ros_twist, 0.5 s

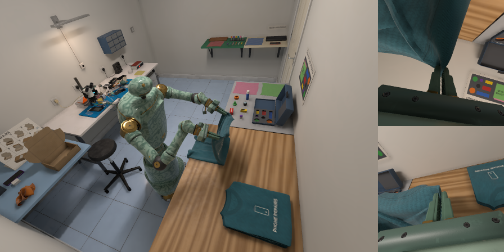R 665 -128 1088, 90 15 -41, 13 -99 -8, 5. L 661 114 1089, 90 -17 -40, 16 99 -7, 5. Base. Camera 863 -855 1884, -35 66 -67, 93 34 -14

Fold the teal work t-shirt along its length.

right_twist: {linear: {x: -0.108, y: 0.003, z: -0.074}, angular: {x: 0.01, y: -0.07, z: 0.00}}
right_gripper: {position: 0.004}
left_twist: {linear: {x: -0.108, y: -0.001, z: -0.073}, angular: {x: -0.01, y: -0.07, z: 0.00}}
left_gripper: {position: 0.005}
cmd_vel: {linear: {x: 0.000, y: 0.000}, angular: {z: 0.000}}
